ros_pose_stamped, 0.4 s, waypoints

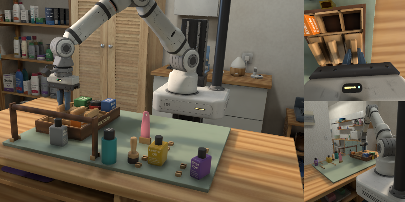R 556 -344 84, 0 0 -100, -3 -100 0, 17. Base. Camera 1525 320 440, -92 -30 -27, -32 95 5
pose: {position: {x: 0.5562, y: -0.3442, z: 0.0840}, orientation: {x: 1.000, y: -0.016, z: -0.001, w: 0.001}}
gripper: {position: 0.0174}
base: {forward: 0.0000, left: 0.0000, turn_left: 0.000}

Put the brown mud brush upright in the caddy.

pose: {position: {x: 0.5562, y: -0.3442, z: 0.0760}, orientation: {x: 1.000, y: -0.022, z: -0.001, w: -0.002}}
gripper: {position: 0.0125}
base: {forward: 0.0008, left: 0.0000, turn_left: 0.000}
